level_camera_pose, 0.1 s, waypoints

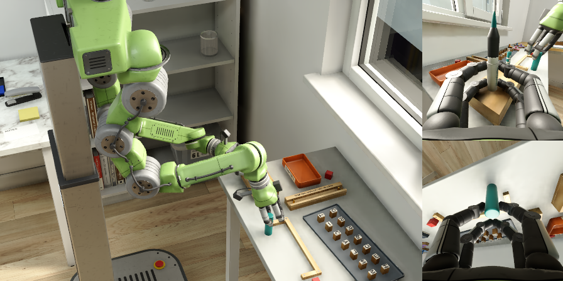R 187 1315 1310, 34 94 0, -1 1 100, 17, tips 18 -17 145, 18 16 146, -18 5 146, -18 -5 146. L 140 1314 1552, 81 0 -59, -59 0 -81, 12, tips 19 14 145, 18 -14 145, -18 -14 145, -18 14 146. Base. Camera 1382, 0 61 79, 100 1 0
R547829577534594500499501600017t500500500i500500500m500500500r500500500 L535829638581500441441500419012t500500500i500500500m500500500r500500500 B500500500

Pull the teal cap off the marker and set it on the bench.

R547829577534594500499501600019t500499499i500501500m500502500r500498500 L535829638581500442442499419000t500467478i500546466m500546466r500453464
